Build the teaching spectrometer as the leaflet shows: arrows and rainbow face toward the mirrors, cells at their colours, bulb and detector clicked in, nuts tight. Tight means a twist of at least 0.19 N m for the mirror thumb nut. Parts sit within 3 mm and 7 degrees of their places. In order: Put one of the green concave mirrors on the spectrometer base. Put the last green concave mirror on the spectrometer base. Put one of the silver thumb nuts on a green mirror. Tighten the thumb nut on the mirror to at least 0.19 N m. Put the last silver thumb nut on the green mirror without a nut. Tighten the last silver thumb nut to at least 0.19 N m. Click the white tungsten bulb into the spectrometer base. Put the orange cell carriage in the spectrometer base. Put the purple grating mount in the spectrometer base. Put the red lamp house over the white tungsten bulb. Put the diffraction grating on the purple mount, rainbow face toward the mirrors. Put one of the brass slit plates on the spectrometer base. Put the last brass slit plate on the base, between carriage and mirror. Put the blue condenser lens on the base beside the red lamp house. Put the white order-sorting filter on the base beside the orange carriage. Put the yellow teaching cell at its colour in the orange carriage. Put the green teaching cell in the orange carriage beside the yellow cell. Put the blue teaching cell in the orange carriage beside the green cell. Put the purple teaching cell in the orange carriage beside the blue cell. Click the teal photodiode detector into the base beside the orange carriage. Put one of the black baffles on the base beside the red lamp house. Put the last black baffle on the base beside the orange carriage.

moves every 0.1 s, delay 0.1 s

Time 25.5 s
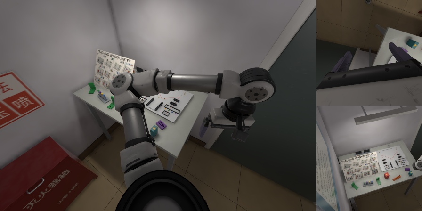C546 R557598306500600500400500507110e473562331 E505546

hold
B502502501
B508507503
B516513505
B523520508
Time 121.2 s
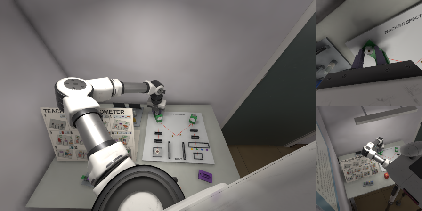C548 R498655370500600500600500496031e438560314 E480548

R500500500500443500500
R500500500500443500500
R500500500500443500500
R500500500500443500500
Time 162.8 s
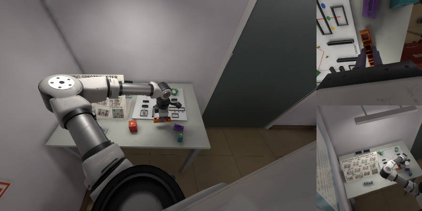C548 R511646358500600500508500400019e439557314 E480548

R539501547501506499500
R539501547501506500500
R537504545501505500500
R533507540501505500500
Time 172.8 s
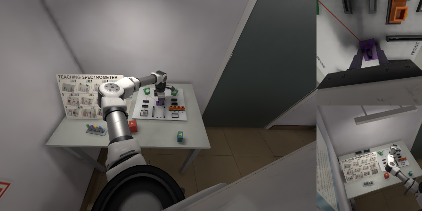C548 R504659401500600500517500401039e457576329 E480548

hold
hold
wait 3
R500501500500500500511
hold
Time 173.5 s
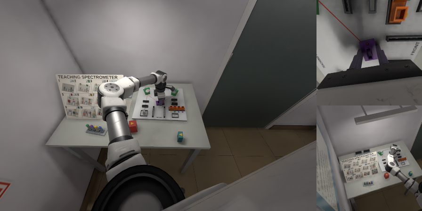C548 R504659401500600500517500401039e456575328 E480548

hold
hold
R500499500
R500490500
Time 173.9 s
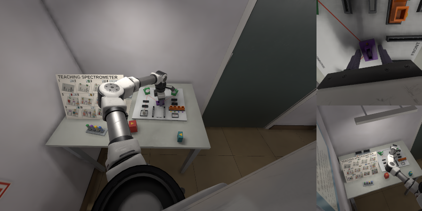C548 R504659401500600500517500401050e457575328 E480548

R499480499
R495474494
R489474487500500500511
R479479474
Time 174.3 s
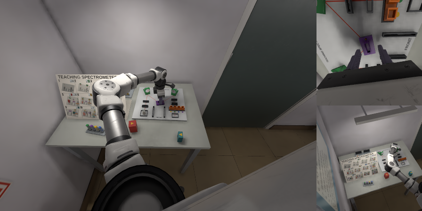C548 R502649398500600500517500401050e452569326 E480548

R470485462
R464489455
R462491453
R462491452
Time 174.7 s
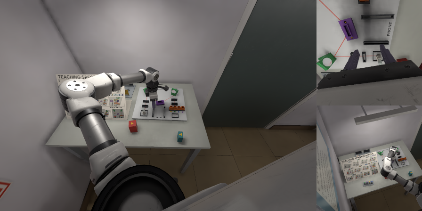C548 R487644379500600501517501401061e434561311 E480548

R463491452
R463492452
R463493453
R464495455
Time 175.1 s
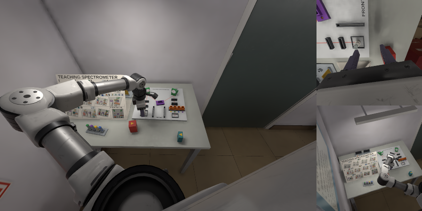C548 R472640359500600500517500401061e420554290 E480548

R467499459500501499500
R477506472
R489511485499500500500
R496510494
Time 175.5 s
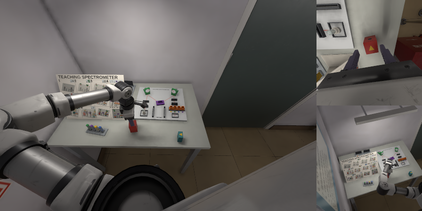C548 R462642346501600501516500401061e414553276 E480548

R498505498
hold
hold
hold
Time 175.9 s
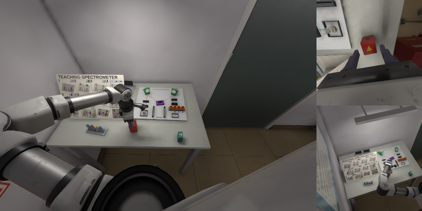C548 R461643345501600500517500401061e414553276 E480548

R500509500
R499518500500501500500
R499521500
R500519500500500500473
